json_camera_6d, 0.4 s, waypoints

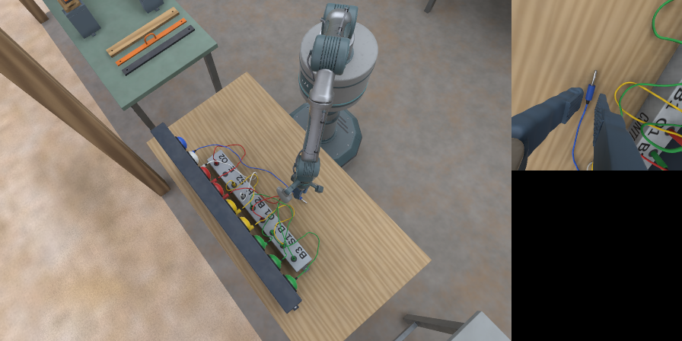R 176 102 1376, -3 47 88, -71 61 -35, 23. Base. Camera 1382, -9 -35 -93
{"arm": {"position": [0.176, 0.102, 1.376], "rotation": [0.706, 0.635, -0.313, -0.707, 0.613, -0.353], "gripper": 0.023}, "base": [0.000, 0.000, 0.000]}

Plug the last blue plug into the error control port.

{"arm": {"position": [0.177, 0.116, 1.413], "rotation": [0.720, 0.622, -0.307, -0.693, 0.625, -0.358], "gripper": 0.023}, "base": [0.000, 0.000, 0.000]}
